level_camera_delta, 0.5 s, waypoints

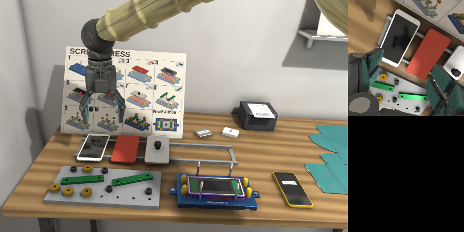R -180 400 753, 1 100 -1, 98 -1 20, 86. Base. Camera 533, 3 46 89, 100 -7 0

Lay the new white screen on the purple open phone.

R460562519501521501500 B500500500
